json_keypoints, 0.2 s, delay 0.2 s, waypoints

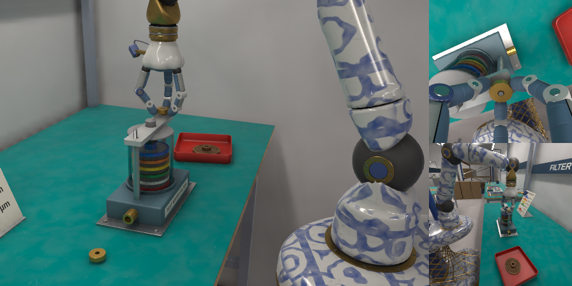R 454 -262 201, -1 0 -100, -94 -35 1, 29, tips 0 -23 146, 20 11 147, -18 11 146. Base. Camera 394 639 475, -6 -93 -36, -100 4 5
{"arm": {"points": [454.9, -262.3, 320.9, 477.2, -253.9, 200.8, 431.3, -271.1, 201.1], "thumb": [0.0, -22.9, 145.7], "index": [19.9, 11.3, 146.9], "middle": [-18.5, 11.2, 145.8]}, "base": [0.0, 0.0, 0.000]}

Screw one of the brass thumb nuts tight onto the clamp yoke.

{"arm": {"points": [455.0, -262.6, 320.8, 460.5, -236.8, 200.8, 447.7, -288.7, 200.9], "thumb": [0.0, -24.2, 145.7], "index": [19.9, 10.6, 146.6], "middle": [-20.6, 12.7, 145.9]}, "base": [-0.1, 0.0, 0.000]}
